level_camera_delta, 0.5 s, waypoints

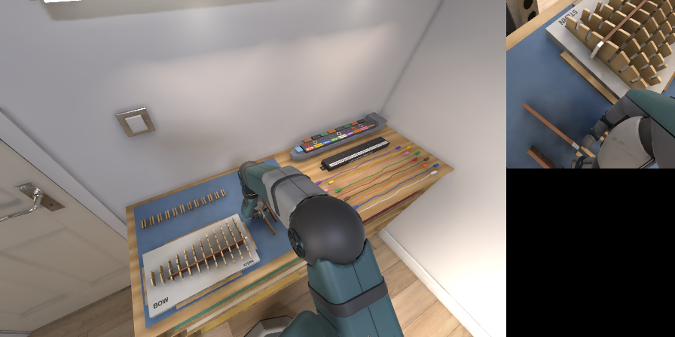R 34 697 380, 56 80 22, -70 60 -39, 5, tips 15 32 124, 15 61 125, 7 43 74. Base. Head 52 49. Camera 1562, 0 75 66, 100 0 0

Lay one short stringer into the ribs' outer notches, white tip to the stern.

R514504473500500500501t500500500i499500500 B500500500
